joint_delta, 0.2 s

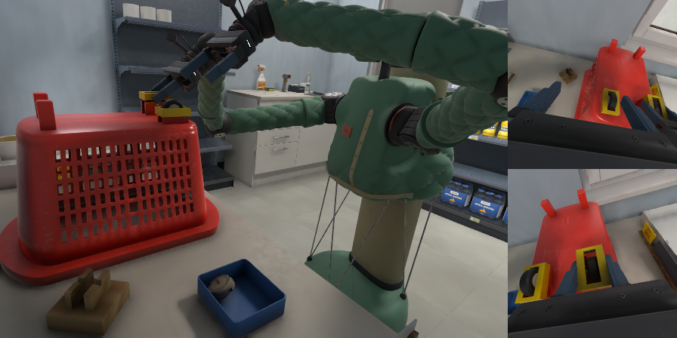R joints 79 14 -52 96 -145 93 46, 912 78 315, 78 17 -60, 21 -98 0, 45. L joints 121 49 -98 110 64 -82 -106, 841 251 384, 77 17 -62, 21 -98 0, 110. Torso joints 454. Base. Camera 1005 909 411, -40 -86 -33, -91 40 7

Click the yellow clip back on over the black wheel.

R499500499499499498500490 B500500500
